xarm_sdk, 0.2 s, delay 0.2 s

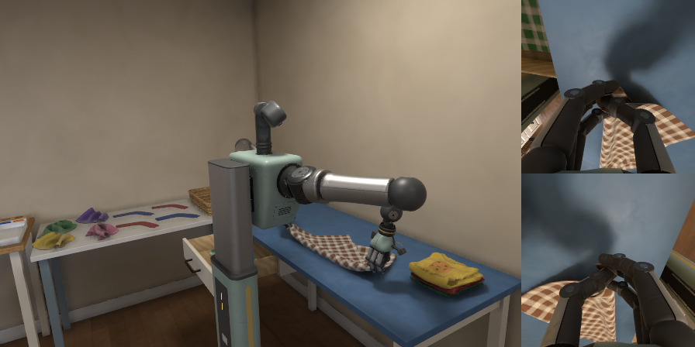R 329 -342 915, -11 14 -98, -99 0 11, 0, tips 0 -1 141, 23 -4 141, 0 14 148, -23 1 143. L 333 250 917, -11 -14 -98, 99 -1 -11, 0, tips 0 -2 140, 23 6 141, 0 -13 149, -23 4 142. Base. Camera -656 -1152 1559, 50 84 -21, 85 -52 -5
right.set_servo_cartesian([329.5, -342.0, 914.6, 173.7, 8.0, -91.0])
right.set_gripper_position(0)
right.move_thumb(0.0, -1.2, 141.3)
right.move_index(23.0, -3.7, 141.2)
right.move_middle(0.0, 14.2, 148.0)
right.move_ring(-23.0, 1.2, 143.2)
left.set_servo_cartesian([333.1, 250.1, 917.5, -173.5, 7.8, 90.2])
left.set_gripper_position(0)
left.move_thumb(0.0, -1.6, 140.2)
left.move_index(23.0, 5.9, 141.1)
left.move_middle(0.0, -13.5, 148.7)
left.move_ring(-23.0, 3.9, 142.2)
base.move(0.0, 0.0, 0.0)

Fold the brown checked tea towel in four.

right.set_servo_cartesian([329.2, -340.1, 902.8, 173.7, 8.0, -91.0])
right.move_thumb(0.0, -9.8, 143.8)
right.move_index(23.0, 9.1, 146.4)
right.move_middle(0.0, 8.7, 146.0)
right.move_ring(-23.0, 9.3, 146.2)
left.set_servo_cartesian([333.2, 250.3, 917.5, -173.5, 7.8, 90.2])
left.move_thumb(0.0, -13.2, 132.9)
left.move_index(23.0, 5.6, 141.1)
left.move_middle(0.0, 6.4, 140.6)
left.move_ring(-23.0, 5.8, 140.8)
base.move(-0.1, 0.1, 0.0)
